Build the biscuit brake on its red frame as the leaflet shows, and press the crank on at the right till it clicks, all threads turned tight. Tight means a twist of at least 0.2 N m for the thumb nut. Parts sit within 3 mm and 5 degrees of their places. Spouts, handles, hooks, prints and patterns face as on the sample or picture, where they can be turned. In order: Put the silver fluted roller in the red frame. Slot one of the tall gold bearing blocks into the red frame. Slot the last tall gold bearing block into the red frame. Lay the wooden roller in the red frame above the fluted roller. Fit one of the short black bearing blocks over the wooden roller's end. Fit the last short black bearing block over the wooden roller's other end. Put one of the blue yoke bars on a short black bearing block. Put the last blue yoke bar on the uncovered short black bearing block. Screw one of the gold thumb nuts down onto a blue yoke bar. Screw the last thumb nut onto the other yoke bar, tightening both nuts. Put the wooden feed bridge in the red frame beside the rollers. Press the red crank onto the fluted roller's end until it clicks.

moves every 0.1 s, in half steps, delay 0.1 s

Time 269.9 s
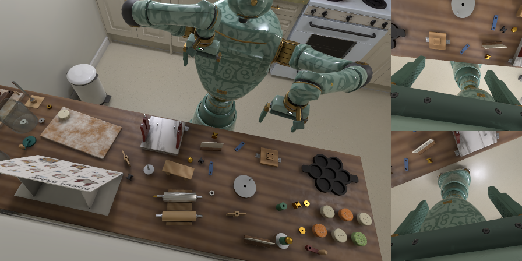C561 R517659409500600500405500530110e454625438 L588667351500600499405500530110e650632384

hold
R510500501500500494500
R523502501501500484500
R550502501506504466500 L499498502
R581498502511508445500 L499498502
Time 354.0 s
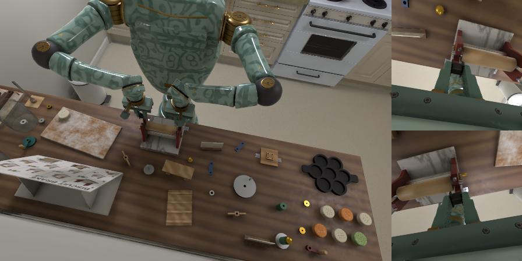C561 R457707380502600507402500517021e387639393 L498709372500600499402500518021e567634361

L499532502
L499526502498500499500
L500518500
L500508500
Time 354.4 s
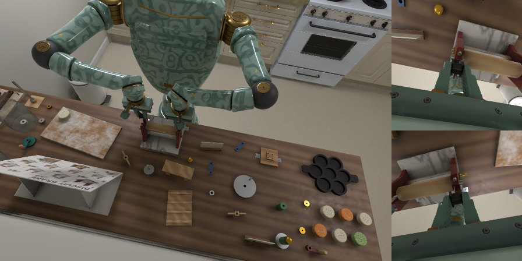C561 R457707380502600507402500517021e387639393 L498714372501600499401501517021e566637361

hold
hold
hold
L499502502
L499506502
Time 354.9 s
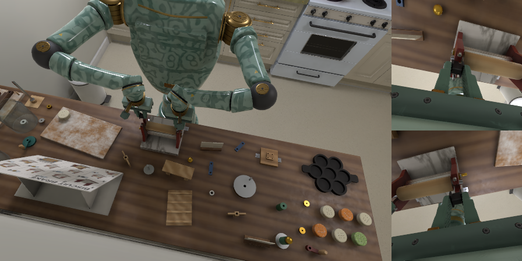C561 R457707380502600507402500517021e387639393 L498715372501600498401501517021e565638361

L500508500
L500506500
L502504501
hold
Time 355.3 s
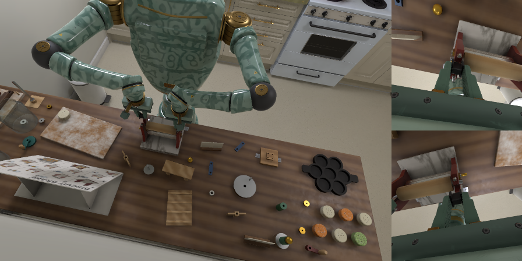C561 R457707380502600507402500517021e387639393 L498717372501600498401501517021e565639361

L499500502
L497500503
L498502501
L500502500
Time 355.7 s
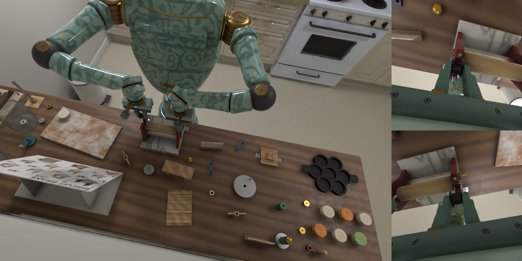C561 R457707380502600507402500517021e387639393 L498717372501600498401501517021e565639361

hold
L502500501
hold
hold
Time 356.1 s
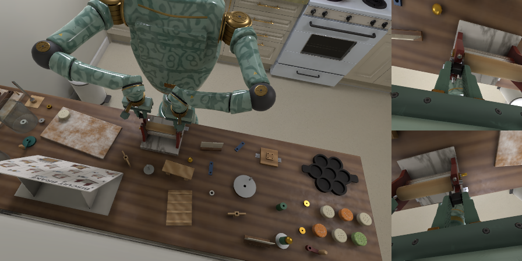C561 R457707380502600507402501517021e387639393 L498718372501600498401501517021e565640361

L499504502
L499510502
L500514500
L500516500
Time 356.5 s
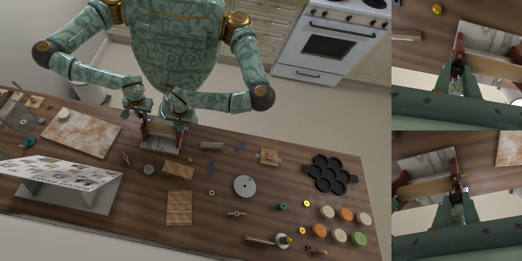C561 R457707380502600507402500517021e387639393 L498719372501600498401501517021e565640361

L501514502
L501512502
hold
hold
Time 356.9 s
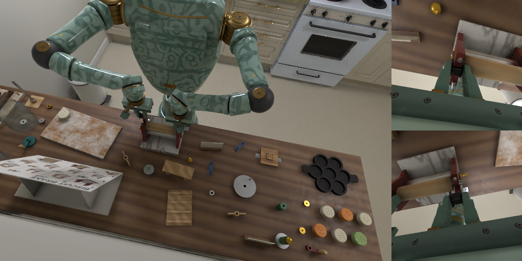C561 R457707380502600507402500517021e387639393 L498722372501600498401501517021e565643361

L500502500
hold
L499504502
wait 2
L500502500500500500510
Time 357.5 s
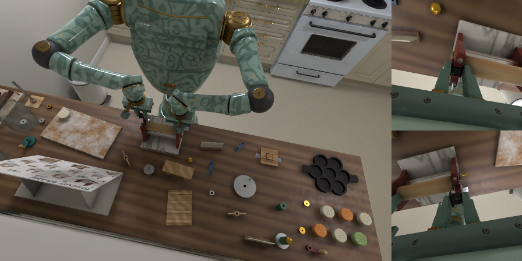C561 R457707380502600507402500517021e387639393 L498722372500600498401501517021e565643361

L500502500500500500509
L499502502
hold
hold
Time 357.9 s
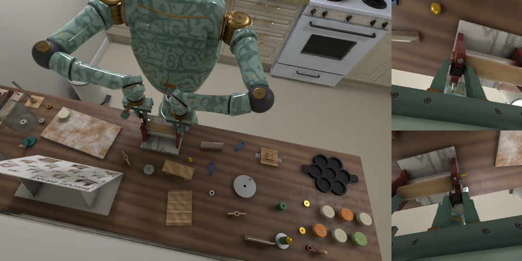C561 R457707380502600507402500517021e387639393 L498722372500600498401500517030e565643361

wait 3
R501496502 L499492502
R500490506 L500478500
R502480509 L502458499
R502474513 L511444499501504498510
